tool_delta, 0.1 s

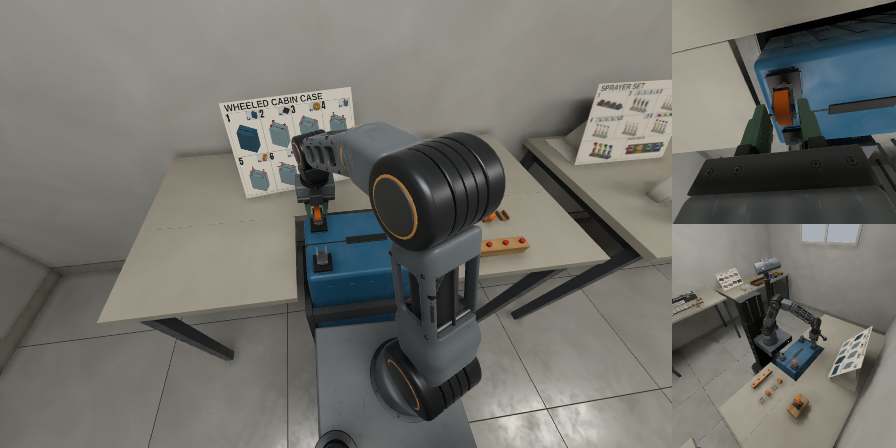R -53 496 446, -1 100 0, 99 1 13, 34. Base. Head -5 52. Camera 609, 0 79 62, 100 0 0

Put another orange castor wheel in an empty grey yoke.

R500500493 B500500500 E500500
